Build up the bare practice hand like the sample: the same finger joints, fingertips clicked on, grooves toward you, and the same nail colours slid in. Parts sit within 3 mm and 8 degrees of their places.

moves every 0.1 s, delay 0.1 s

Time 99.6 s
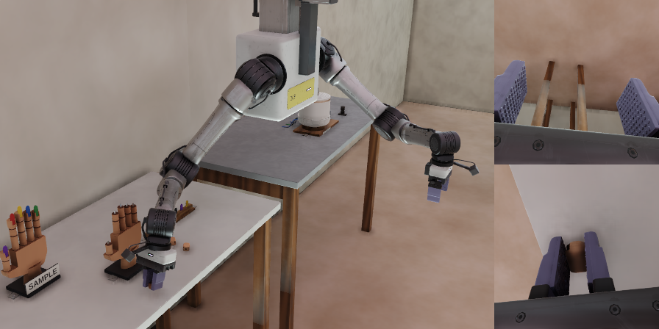C523 R440728585485596475414500551019e448681678 L659705678500600500448500415094e635668755

R522509544500497499500
R515512530
R508513516
R503510505
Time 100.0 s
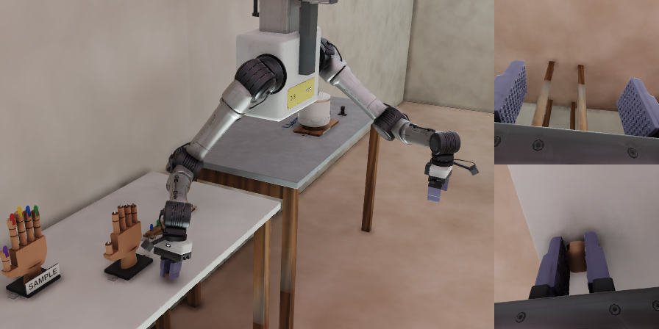C523 R447733598487596475413500549019e450684691 L659705678500600500448500415094e635668755

R501505500
R500502500
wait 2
R500501500500500500517
hold
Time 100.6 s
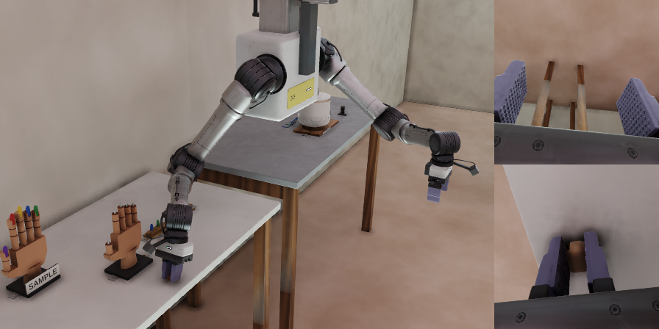C523 R447734598487596475413501549019e451684691 L659705678500600500448500415094e635668755

hold
R500501500
hold
hold
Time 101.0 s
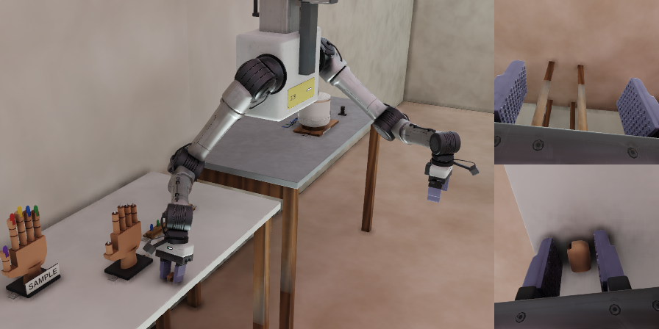C523 R447734598487596475413501549036e451684691 L659705678500600500448500415094e635668755

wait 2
R499494500501500500500
R499487501503500499500
R500485501511500495500
R502487503520500490500
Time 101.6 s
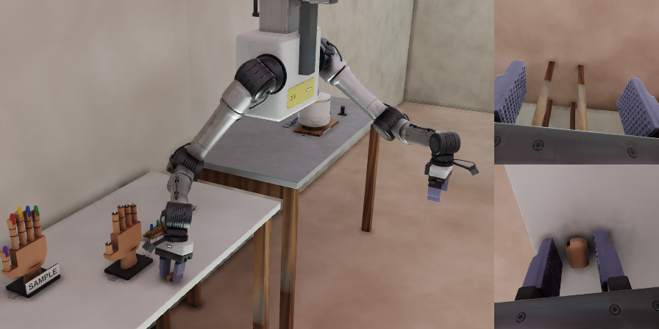C523 R447731599488597478413500549036e449682689 L659705678500600500448500415094e635668755

R503489503526499487500
R503489504529499486500e490486459
R503490505530500486500e484477457
R503489505530500486500e480468456
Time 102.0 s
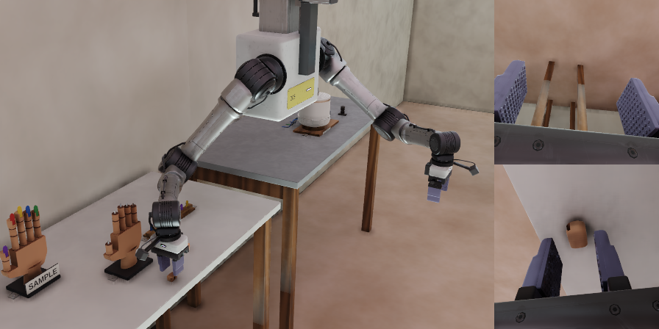C523 R448726600508599514413501549036e443676673 L659705678500600500448500415094e635668755

R501488505530500486500e482464455
R501489503529500486500e489466454
R501493501526500488500e498472455
R500498499522500489500e506479458
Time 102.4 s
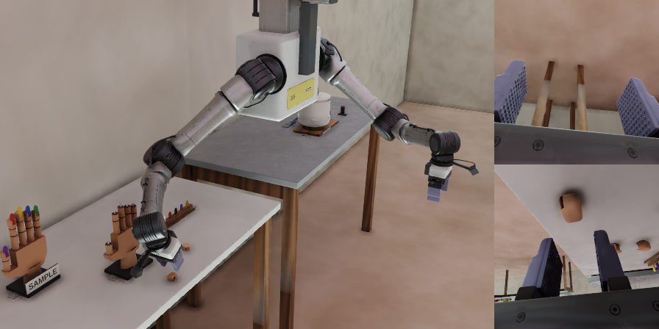C523 R449722602528581552413500549036e437663655 L659705678500600500448500415094e635668755

R499504499515500493500
R499509498507500496500e509496481
R500508500e504498491
R500503500500500500500
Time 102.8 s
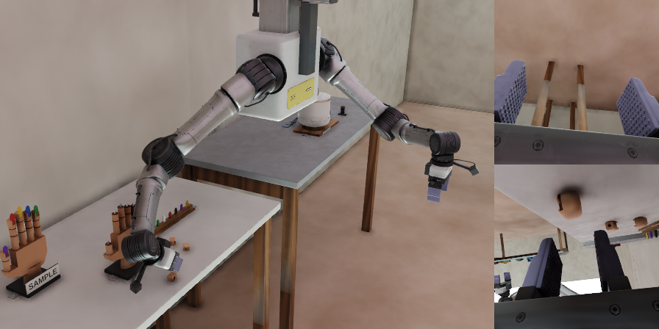C523 R449724601536567565413500549036e440659645 L659705678500600500448500415094e635668755

hold
hold
R500504500500501500500
R500509500e502500496
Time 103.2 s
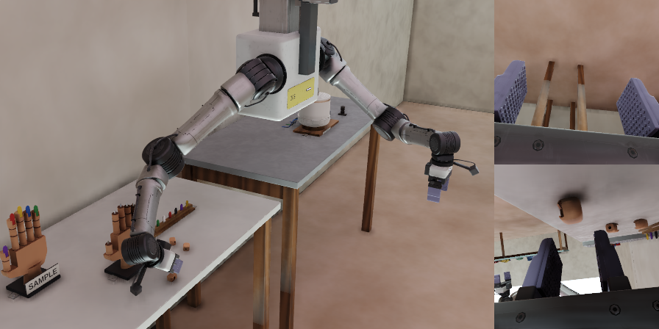C523 R449725601536567565413500549036e440660645 L659705678500600500448500415094e635668755

R500513500e503498492
R499515500500501500464e505497491
R499513500500501500500e506500493
R500509500
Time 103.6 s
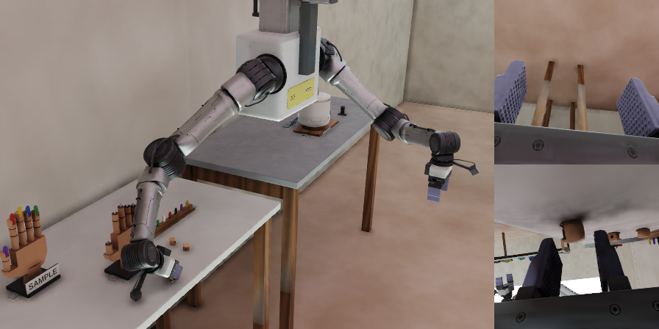C523 R448730601537567564413500550036e441659642 L659705678500600500448500415094e635668755

R500504500
R500501500
hold
hold
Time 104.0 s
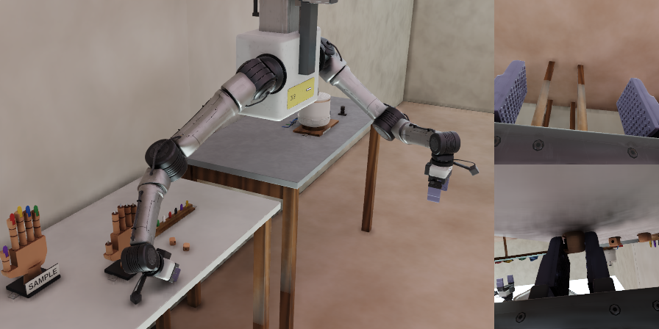C523 R448731601537567564413500550019e442660641 L659705678500600500448500415094e635668755

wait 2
R500494500e494493499
R499485500e488484500
R498472499499500501500e480478506
R497461500497500502500e474474513
